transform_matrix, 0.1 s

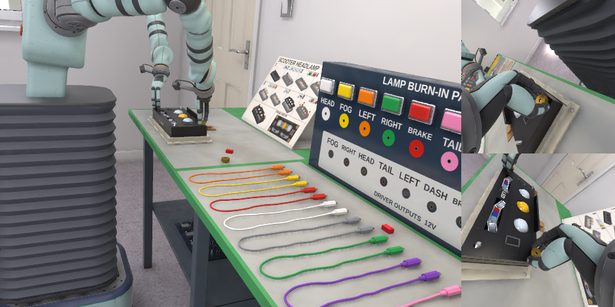R 439 -178 66, -2 0 -100, 51 86 0, 16, tips 13 25 104, 18 52 105, 3 55 105. L 348 74 67, 1 -5 -100, 32 95 -4, 15, tips 14 -24 104, 18 -52 105, 3 -54 105. Base. Camera 15 -1381 381, 39 87 -31, 92 -39 7
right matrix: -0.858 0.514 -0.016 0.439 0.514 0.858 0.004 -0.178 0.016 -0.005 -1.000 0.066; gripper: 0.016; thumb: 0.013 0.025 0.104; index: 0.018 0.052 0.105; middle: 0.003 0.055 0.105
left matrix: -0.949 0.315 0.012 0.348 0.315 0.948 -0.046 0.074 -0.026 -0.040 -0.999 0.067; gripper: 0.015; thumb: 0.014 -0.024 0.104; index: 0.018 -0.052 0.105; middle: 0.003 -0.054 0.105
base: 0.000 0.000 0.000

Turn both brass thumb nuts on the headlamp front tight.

right matrix: -0.789 0.615 -0.008 0.441 0.615 0.789 -0.002 -0.179 0.005 -0.006 -1.000 0.066; gripper: 0.001; thumb: 0.013 0.035 0.101; index: 0.017 0.043 0.102; middle: 0.004 0.050 0.103
left matrix: -0.820 0.572 -0.002 0.350 0.571 0.820 -0.039 0.073 -0.021 -0.033 -0.999 0.067; gripper: 0.000; thumb: 0.012 -0.040 0.098; index: 0.017 -0.041 0.101; middle: 0.003 -0.048 0.103
